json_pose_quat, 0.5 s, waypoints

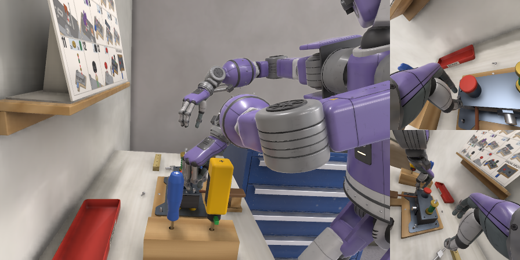R 429 -342 194, 15 14 -98, 71 67 21, 59, tips 15 10 124, 24 84 126, 6 85 125, -10 40 67. L 445 -74 92, 0 1 -100, -90 -44 -1, 10, tips 15 -29 125, 15 -64 125, 6 -44 74, -10 -40 66. Base. Camera 552 501 403, -16 -95 -26, -99 14 9
{"right": {"position": [0.429, -0.342, 0.194], "rotation": [0.043, 0.394, 0.913, 0.096], "gripper": 0.059, "thumb": [0.015, 0.010, 0.124], "index": [0.024, 0.084, 0.126], "middle": [0.006, 0.085, 0.125], "ring": [-0.010, 0.040, 0.067]}, "left": {"position": [0.445, -0.074, 0.092], "rotation": [0.004, -0.849, 0.528, 0.000], "gripper": 0.010, "thumb": [0.015, -0.029, 0.125], "index": [0.015, -0.064, 0.125], "middle": [0.006, -0.044, 0.074], "ring": [-0.010, -0.040, 0.066]}, "base": [0.000, 0.000, 0.000]}

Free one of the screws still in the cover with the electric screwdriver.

{"right": {"gripper": 0.060, "middle": [0.006, 0.084, 0.126], "ring": [-0.010, 0.041, 0.066]}, "left": {"position": [0.446, -0.075, 0.085], "rotation": [0.000, -0.849, 0.528, 0.001], "gripper": 0.008, "thumb": [0.015, -0.032, 0.125], "index": [0.015, -0.062, 0.125]}}
